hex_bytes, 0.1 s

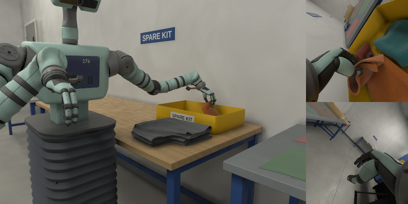R -199 128 519, 17 95 -26, 51 -31 -80, 37, tips 13 14 104, 17 64 105, 3 64 105. L 353 237 1357, 22 98 4, -68 12 72, 4, tips 14 -30 104, 18 -47 105, 3 -46 104. Base. Camera 349, 0 16 99, 100 0 0

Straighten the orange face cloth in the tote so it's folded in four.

8008008008008008008A280080080080080080080080080080584481D800800800FFF800800800800800800800800800800800800
